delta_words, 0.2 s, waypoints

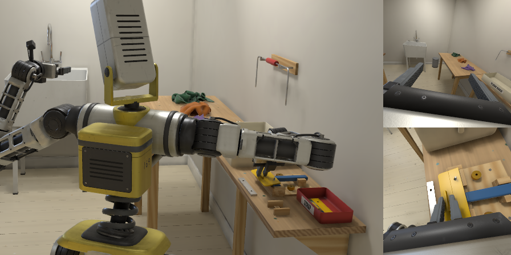R 276 618 1702, -11 81 58, 98 0 19, 14. L -489 283 1801, 17 7 98, 98 6 -18, 110. Base. Camera 1495, 1 26 97, 100 -4 0

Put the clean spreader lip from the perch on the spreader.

R left 2 up 11 near 1 tipaway 0 open 4 L right 0
